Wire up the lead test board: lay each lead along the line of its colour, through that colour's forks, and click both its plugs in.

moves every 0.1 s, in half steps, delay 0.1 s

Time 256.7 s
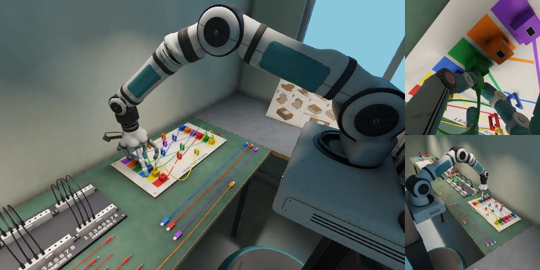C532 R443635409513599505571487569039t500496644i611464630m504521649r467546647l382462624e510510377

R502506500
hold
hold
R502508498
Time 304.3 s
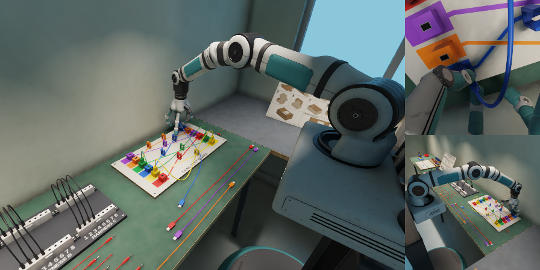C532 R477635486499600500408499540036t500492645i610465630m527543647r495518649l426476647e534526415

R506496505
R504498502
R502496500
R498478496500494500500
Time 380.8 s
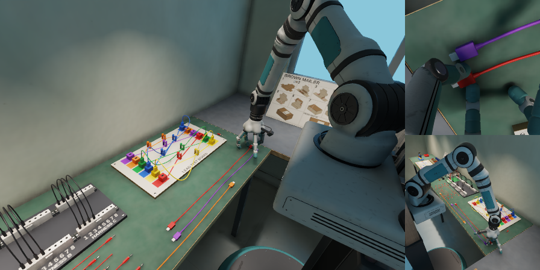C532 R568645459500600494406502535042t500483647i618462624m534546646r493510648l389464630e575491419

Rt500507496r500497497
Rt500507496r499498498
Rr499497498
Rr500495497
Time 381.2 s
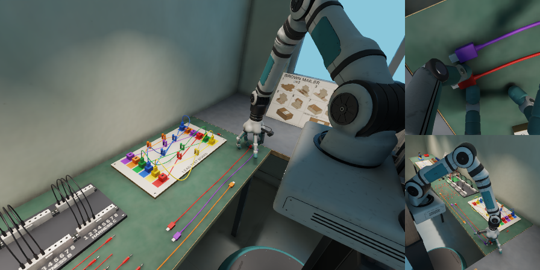C532 R568646459500600493406503535041t500485646i618462624m534546646r492511647l389464630e575491419

R500498498t500504498r500493497
Rt500502500r501492498
R500494498
R502490498
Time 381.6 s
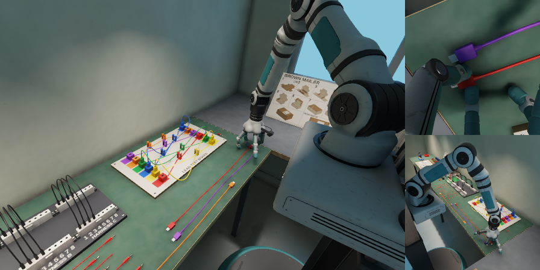C532 R568645459500600493406503535042t500484647i618462624m534546646r491511647l389464630e575491419

R502484498
R502478498
R500472500
R500466498
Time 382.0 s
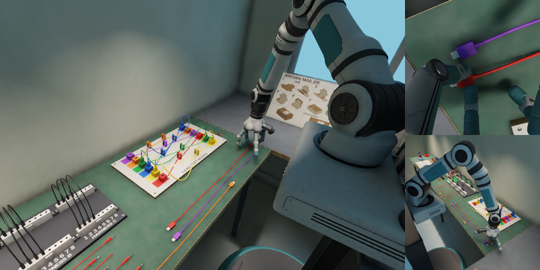C532 R568642459500600493406503535042t500483647i618462624m534546646r491510648l389464630e576489418

R500460498
R500460498
R500470498
R502486498
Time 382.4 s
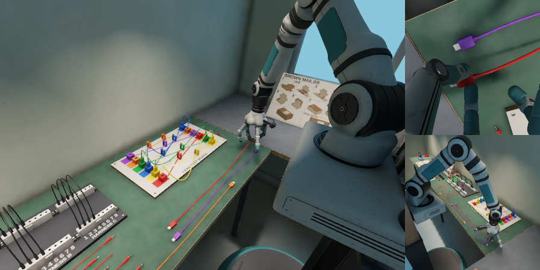C532 R568634459500600493406503535042t500483647i618462624m534546646r491510648l389464630e576483414

R502496498
hold
hold
R493472505
R484442514502498500500
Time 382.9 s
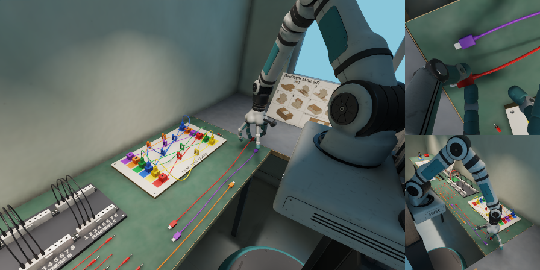C532 R568633459500600493406503535042t500483647i618462624m534546646r491510648l389464630e576482413

R477420524
R471412527
R454420535502500500500
R435436542502498500500
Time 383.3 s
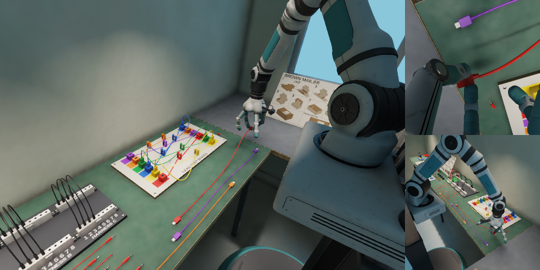C532 R563618464500600494406502534042t500483647i618462624m534546646r491510648l389464630e576475406

R423452546502498500500
R417462548
R413472545502500502500
R409480541504498502500
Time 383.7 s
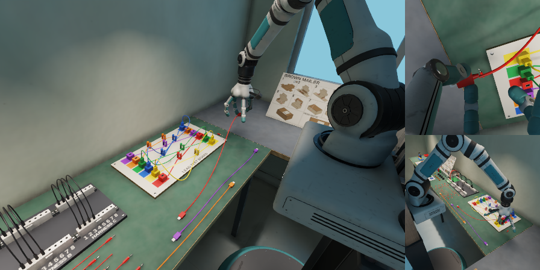C532 R547607474501600496406502534042t500483647i618462624m534546646r491510648l389464630e569475405

R404492530
R401504522504500500500
R402520510504500500500
R408534496
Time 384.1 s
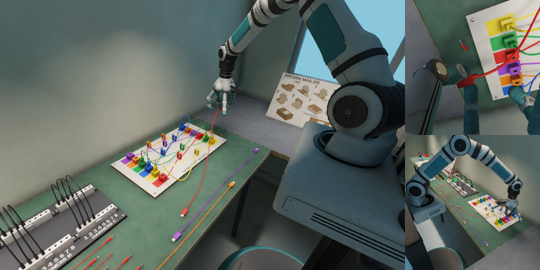C532 R526605481500600498406501533042t500483647i618462624m534546646r491510648l389464630e560482408

R422552478504498502500
R439568468
R464584474
R485590486
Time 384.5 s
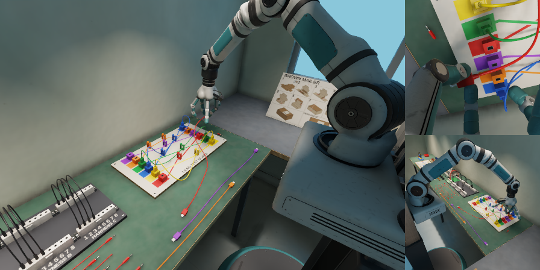C532 R508616478500600499405500532042t500483647i618462624m534546646r491510648l389464630e550491409

R496578496
R500558498
R502530498
hold
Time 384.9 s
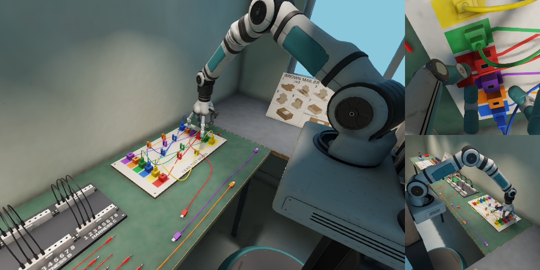C532 R506634477500600499405500532042t500483647i618462624m534546646r491510648l389464630e546501414

R502498498
R502498498
R502500498t500501499i500499500r503500499
R504508500t500501498r505500498
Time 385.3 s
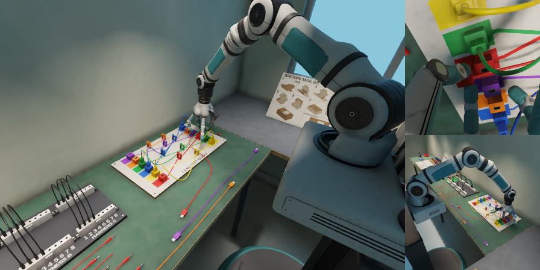C532 R506635477500600500405500532042t500483647i618462624m534546646r491510648l389464630e545502414

R504518502t500502497r507500496
R502518500t500503497i499501501r507498496
R502514498t500504498r504496496
R502510498t500504500i498501502r500493498
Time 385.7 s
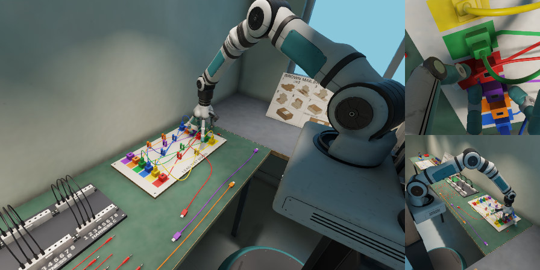C532 R506638477500600500405500532042t500483645i617461624m534546646r496512646l389464630e545504415

R500508498
R500506498
R500506498
hold
